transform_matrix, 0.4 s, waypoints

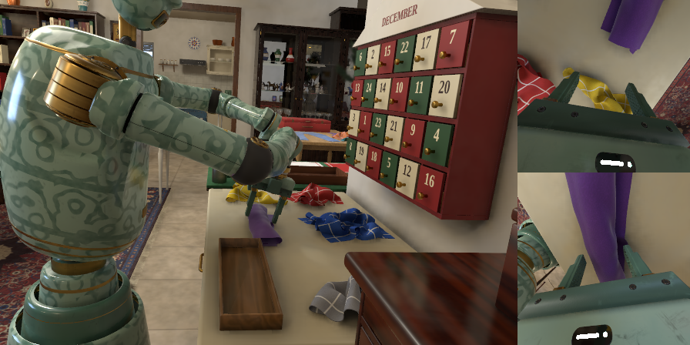R 477 62 783, -25 -1 -97, 97 1 -25, 68. L 504 243 818, 0 -1 -100, -100 1 0, 84. Base. Camera 342 -908 1118, 12 97 -21, 99 -11 6
right matrix: -0.011 0.967 -0.254 0.477 1.000 0.009 -0.009 0.062 -0.006 -0.254 -0.967 0.783; gripper: 0.068
left matrix: -0.009 -1.000 0.003 0.504 -1.000 0.009 -0.012 0.243 0.012 -0.003 -1.000 0.818; gripper: 0.084
base: 0.000 0.000 0.000

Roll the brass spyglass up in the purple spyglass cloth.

right matrix: -0.072 0.997 -0.038 0.475 0.997 0.071 -0.022 0.062 -0.019 -0.039 -0.999 0.829
